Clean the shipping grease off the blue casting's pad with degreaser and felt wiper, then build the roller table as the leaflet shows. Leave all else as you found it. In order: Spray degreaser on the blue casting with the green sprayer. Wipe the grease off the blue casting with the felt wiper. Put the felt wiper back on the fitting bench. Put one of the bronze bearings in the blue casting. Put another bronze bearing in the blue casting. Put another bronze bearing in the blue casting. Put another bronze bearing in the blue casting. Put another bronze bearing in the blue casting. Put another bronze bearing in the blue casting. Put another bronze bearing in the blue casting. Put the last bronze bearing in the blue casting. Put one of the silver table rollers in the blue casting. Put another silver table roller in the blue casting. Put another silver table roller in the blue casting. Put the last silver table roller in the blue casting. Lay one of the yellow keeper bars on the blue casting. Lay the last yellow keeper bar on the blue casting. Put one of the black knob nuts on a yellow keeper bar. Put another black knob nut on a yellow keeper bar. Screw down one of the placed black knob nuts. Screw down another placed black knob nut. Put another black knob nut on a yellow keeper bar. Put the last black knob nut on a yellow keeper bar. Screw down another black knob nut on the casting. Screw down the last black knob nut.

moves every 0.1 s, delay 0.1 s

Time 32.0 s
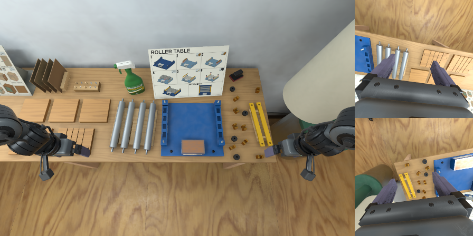C569 R601665276500600500400500501094e641549235 L406665278500600500400500501094e360581225 E500569

B514503500
B523505500
B532506500
B541507500
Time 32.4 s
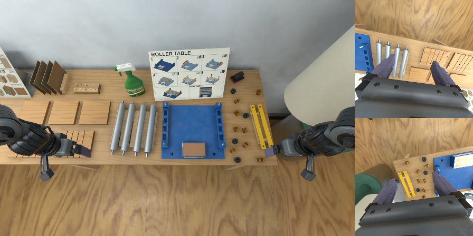C568 R594664280500600500400500501094e635548242 L399664281500600500400500500094e353580230 E500569

B548509500
B553510500
B558511500
B563512500
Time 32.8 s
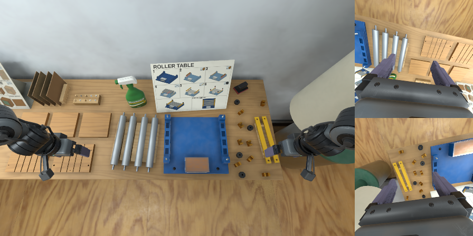C569 R595663281500600500400500500094e636547240 L400663282500600500400500500094e355579228 E500569

B565513500
B566513500
B566512501
B565512501
